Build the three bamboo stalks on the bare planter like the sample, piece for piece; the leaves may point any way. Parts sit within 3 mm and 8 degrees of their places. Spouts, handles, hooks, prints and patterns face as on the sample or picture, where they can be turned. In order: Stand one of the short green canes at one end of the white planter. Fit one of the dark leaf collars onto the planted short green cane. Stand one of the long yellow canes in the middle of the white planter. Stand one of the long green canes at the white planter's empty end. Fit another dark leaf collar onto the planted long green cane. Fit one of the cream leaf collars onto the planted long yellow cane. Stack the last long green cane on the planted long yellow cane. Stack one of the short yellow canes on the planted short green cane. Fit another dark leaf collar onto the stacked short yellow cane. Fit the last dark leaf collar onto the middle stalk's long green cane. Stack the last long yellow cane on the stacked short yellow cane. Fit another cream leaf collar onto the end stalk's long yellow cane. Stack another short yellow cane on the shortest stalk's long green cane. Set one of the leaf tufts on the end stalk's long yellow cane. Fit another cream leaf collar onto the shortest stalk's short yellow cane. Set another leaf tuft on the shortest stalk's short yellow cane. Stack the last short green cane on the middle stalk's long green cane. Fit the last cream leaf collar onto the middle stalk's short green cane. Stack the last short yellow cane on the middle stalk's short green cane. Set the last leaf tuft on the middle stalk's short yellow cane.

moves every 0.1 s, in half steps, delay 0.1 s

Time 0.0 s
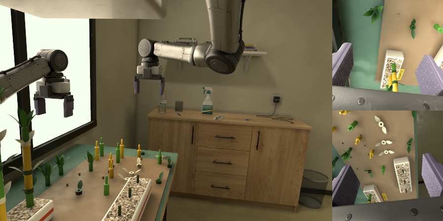C510 R484531488500600500598500482094e547490436 L407548441500600500598500482094e379529370

hold
R500494500 L500494500
R500480500e500482500 L500480500e500482500
R500466500e500464500 L500468500e499464498
R501464502e500460500 L500464500e499458498
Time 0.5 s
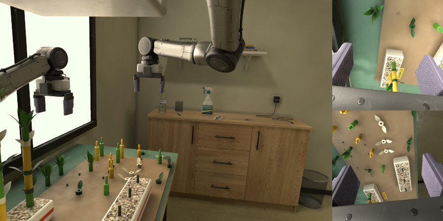C510 R484527488500600500598500482094e547487436 L407544441500600500598500482094e379526370

R500474500e499472498 L500474500e499470498
Re499488498 L500488500
hold
hold
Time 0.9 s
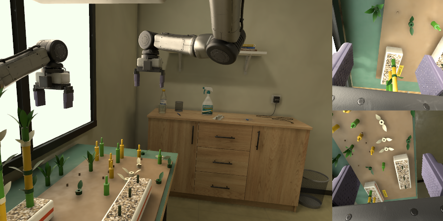C510 R484524487500600500598500482094e547483435 L407540441500600500598500482094e379522370

hold
hold
B501500499
B502500495
B504500489
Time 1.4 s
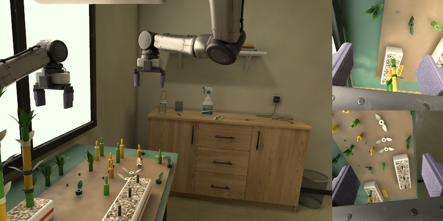C510 R485524488500600500598500482094e547483436 L407540441500600500598500482094e379522370

B507500483
B510501477
B512501472
B515501467
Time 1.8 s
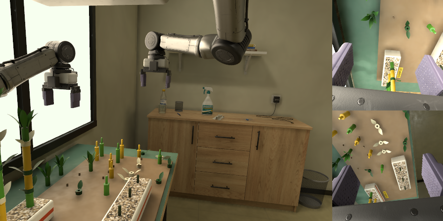C510 R493524490500600500597500475094e553483433 L413540449500600500597500475094e380522379

B518502462
B521503457
B524504452
B527505447
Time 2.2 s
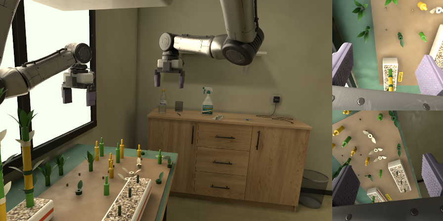C510 R510524493500600500593500463094e562483430 L425540463500600500593500463094e383522398

B530507443
B534509439
B537512435
B540515432
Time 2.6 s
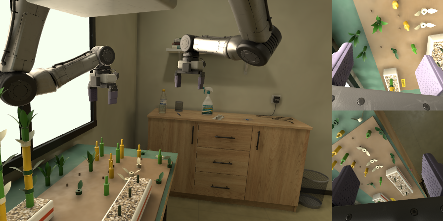C510 R533524497500600500585500447094e572483426 L444540482500600500585500447094e391522427

B542518428
B545522424
B546527422
B548531420
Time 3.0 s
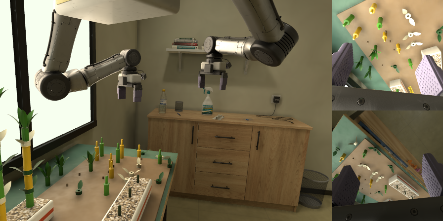C510 R555524500500600500573500432094e579483422 L465540502500600500573500432094e401522453

B548535418
B548540416
B547544415
B545548414
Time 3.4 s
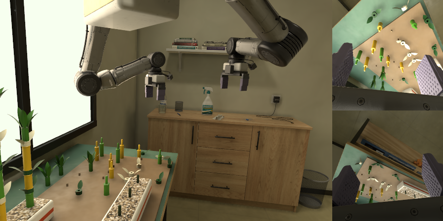C510 R581524501500600500551500414094e584483419 L496540529500600500551500414094e423522503

B542552413
B539555413
B536557412
B532559413
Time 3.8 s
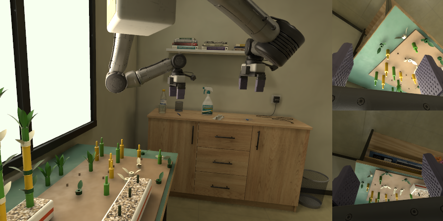C510 R597524499500600500531500405094e581483419 L519540546500600500531500405094e440522532

B527560414
B522559415
B518558417
B513557418
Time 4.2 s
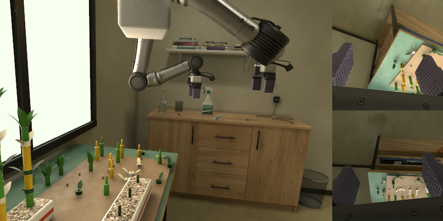C510 R607524494500600500502500400094e568483422 L546540560500600500502500400094e470522574

B509555421
B506553423
B502549426
B499545429
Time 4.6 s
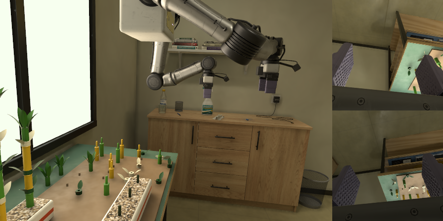C510 R608523488500600500482500402094e557483425 L562540565500600500482500402094e487522592

B498542433
B496538436
B494534440
B493530445
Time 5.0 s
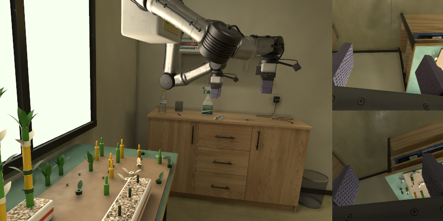C510 R602524480500600500461500408094e537483431 L574540566500600500461500408094e510522609

B493526449
B494522454
B494519459
B493516464
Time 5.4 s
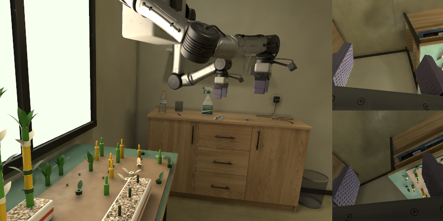C510 R596524475500600500449500414094e527483434 L579540564500600500449500414094e520522614

B494513469
B496511474
B497508480
B497505485
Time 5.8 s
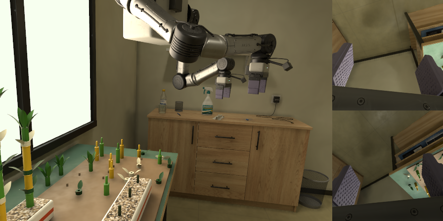C510 R590523471500600500441500419094e516483437 L582540561500600500441500419094e529522617

B498503491
hold
hold
hold
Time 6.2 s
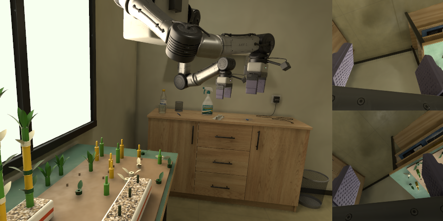C510 R589524471500600500440500420094e514483437 L582540560500600500440500420094e530522618

hold
hold
R481514506500500500460
R457530512500500500460
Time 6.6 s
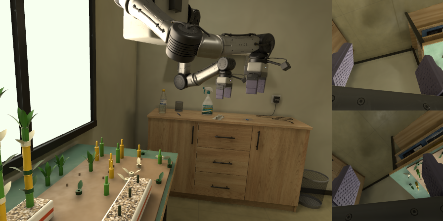C510 R587524471500600500440500420094e513484437 L582540560500600500440500420094e530522618

R433548518500500500460
R420556525
R412560527500502500460
R410562526501502502460
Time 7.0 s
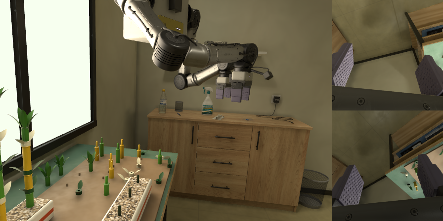C510 R574534475500600500440500420078e504490436 L582540560500600500440500420094e530522618

R410564526501502502460
R410564526500500500468e431530494
R411562528500500500500e432526496
R410562526e430524502
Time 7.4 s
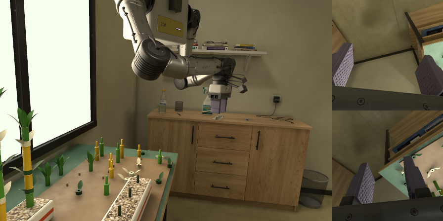C510 R552549481500600500439500421037e485499434 L582540560500600500440500420094e530522618

R410562526e430524506
R411562528e431522508
R410562526500502500500e432520509
R410562526e432518509
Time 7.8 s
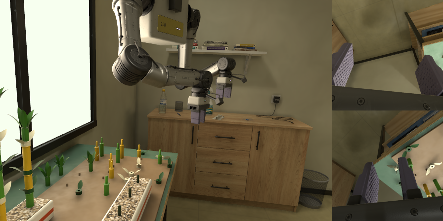C510 R532563487500600500439500421032e470504436 L582540560500600500440500420094e530522618

R410562526e434516513
R411564528e437514514
R414564526e441510516
R416562525e444510519
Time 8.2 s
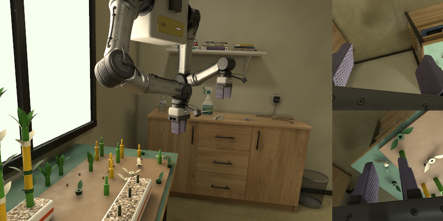C510 R516575492500600500438500421032e460506438 L582540560500600500440500420094e530522618

R421562522500502500500e449508519
R429560520e459510520
R449554514
R471544509
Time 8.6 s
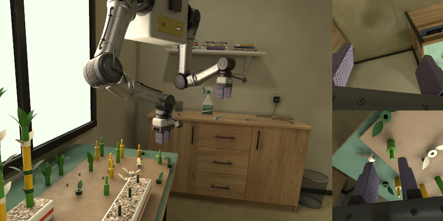C510 R499588497500600500438500422032e449509442 L582540560500600500440500420094e530522618

R489524504
R496508502
hold
hold
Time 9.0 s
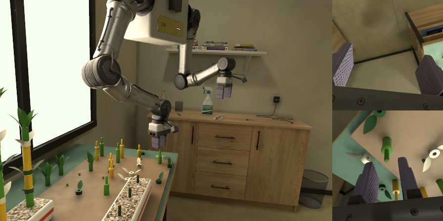C510 R497592498500600500438500422032e447510444 L582540560500600500440500420094e530522618

R505520497
R510540493
R508556493
R504562495501500502468
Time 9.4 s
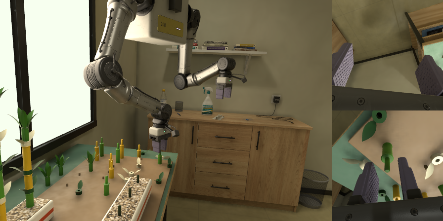C510 R498600497500600500438500422032e448512447 L582540560500600500440500420094e530522618

R501552497e518512517
R502534499e515508510
R502516499
hold
